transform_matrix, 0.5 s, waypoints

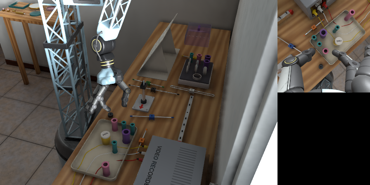R 292 -504 149, 22 -38 -90, -82 -57 4, 55, tips 0 -40 176, 30 124 157, 0 38 178, -30 125 157. Camera 499 -1423 937, -9 79 -61, 99 11 0
matrix: 0.524 -0.823 0.220 0.292 -0.730 -0.567 -0.382 -0.504 0.440 0.039 -0.897 0.149; gripper: 0.055; thumb: 0.000 -0.040 0.176; index: 0.030 0.124 0.157; middle: 0.000 0.038 0.178; ring: -0.030 0.125 0.157

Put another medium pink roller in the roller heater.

matrix: 0.510 -0.833 0.213 0.280 -0.739 -0.552 -0.387 -0.513 0.440 0.040 -0.897 0.103; thumb: 0.000 -0.038 0.176; middle: 0.000 0.036 0.178
